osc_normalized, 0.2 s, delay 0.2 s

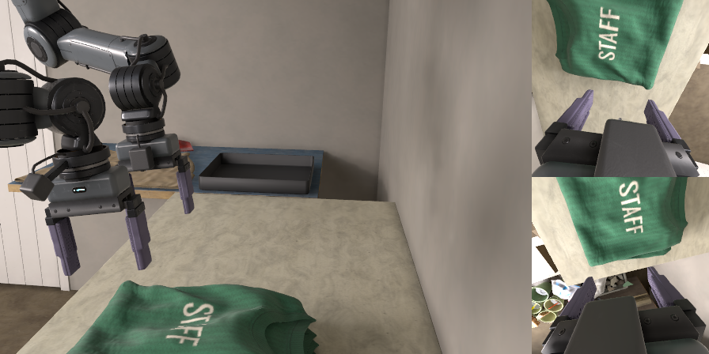R 292 -136 242, 14 -4 -99, 95 -28 15, 93. L 354 73 242, 13 -4 -99, -95 28 -14, 93. Base. Camera 401 -815 546, 15 95 -27, 99 -15 0

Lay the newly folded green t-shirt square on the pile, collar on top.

done
